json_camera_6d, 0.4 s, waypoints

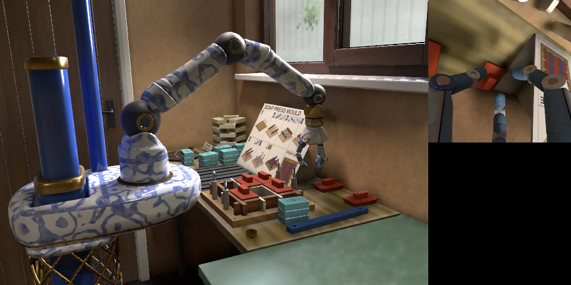R 352 76 1307, 10 92 39, -37 -33 87, 43, tips 0 -29 147, 25 14 147, -26 15 147. Base. Camera 468, -4 -98 -21
{"arm": {"position": [0.352, 0.076, 1.307], "rotation": [-0.926, 0.228, -0.302, -0.365, -0.330, 0.870], "gripper": 0.043, "thumb": [0.000, -0.029, 0.147], "index": [0.025, 0.014, 0.147], "middle": [-0.026, 0.015, 0.147]}, "base": [0.000, 0.000, 0.000]}

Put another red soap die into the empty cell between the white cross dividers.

{"arm": {"position": [0.418, 0.114, 1.371], "rotation": [-0.921, 0.255, -0.296, -0.370, -0.329, 0.869], "gripper": 0.043, "thumb": [0.000, -0.030, 0.147], "index": [0.026, 0.014, 0.147], "middle": [-0.026, 0.015, 0.147]}, "base": [0.000, 0.000, 0.000]}
